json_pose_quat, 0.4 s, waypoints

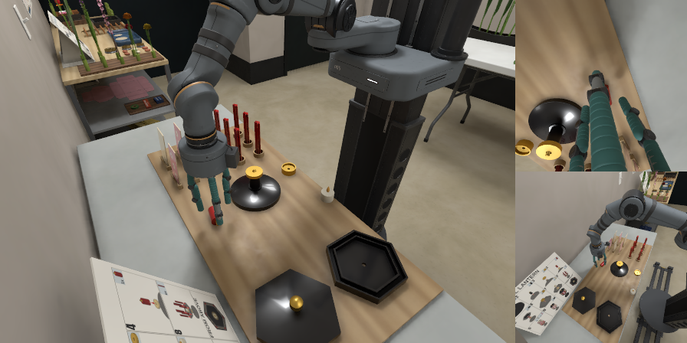R 651 103 80, -1 1 -100, 96 29 -1, 66. Base. Camera 808 582 594, -39 -67 -63, -85 53 -3
{"arm": {"position": [0.651, 0.103, 0.080], "rotation": [0.008, -0.595, -0.803, -0.002], "gripper": 0.066}, "base": [0.000, 0.000, 0.000]}

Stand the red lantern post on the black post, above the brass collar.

{"arm": {"position": [0.655, 0.103, 0.072], "rotation": [-0.003, -0.595, -0.803, -0.002]}}
